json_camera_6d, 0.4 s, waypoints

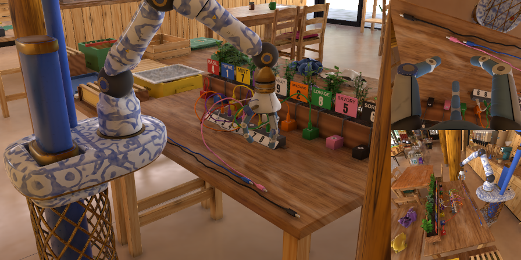R 208 26 1311, 5 93 36, -34 -32 88, 66, tips 0 -41 147, 35 20 147, -36 20 147. Base. Camera 1505, -4 -92 -38
{"arm": {"position": [0.208, 0.026, 1.311], "rotation": [-0.937, 0.170, -0.304, -0.345, -0.322, 0.882], "gripper": 0.066, "thumb": [0.000, -0.041, 0.147], "index": [0.035, 0.020, 0.147], "middle": [-0.036, 0.020, 0.147]}, "base": [0.000, 0.000, 0.000]}

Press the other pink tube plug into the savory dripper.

{"arm": {"position": [0.213, 0.123, 1.322], "rotation": [-0.823, 0.252, -0.510, -0.565, -0.258, 0.784], "gripper": 0.065, "thumb": [0.000, -0.041, 0.147], "index": [0.035, 0.020, 0.147], "middle": [-0.036, 0.020, 0.147]}, "base": [0.000, 0.000, 0.000]}
